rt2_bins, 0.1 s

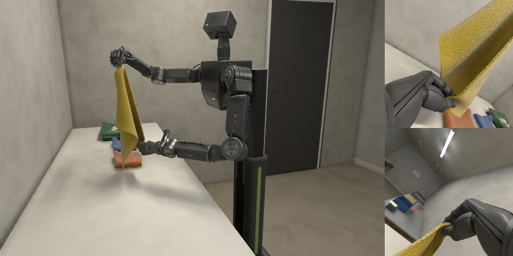R 554 -58 1362, 20 68 -70, 6 71 70, 0, tips 12 33 104, 18 44 106, 3 41 106, -11 38 102, -23 40 92. L 475 -33 978, 12 -98 -14, -99 -12 0, 0, tips 11 -32 105, 18 -44 106, 4 -42 106, -10 -38 102, -23 -40 92. Base. Camera 589 1270 1372, -27 -93 -24, -96 28 -2

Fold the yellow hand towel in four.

0 128 127 127 128 128 124 255 128 128 128 128 128 128 128 128 128 128 128 128 128 128 128 128 130 131 130 127 126 255 128 128 128 128 128 128 128 128 128 128 128 128 128 128 128 128 128 128
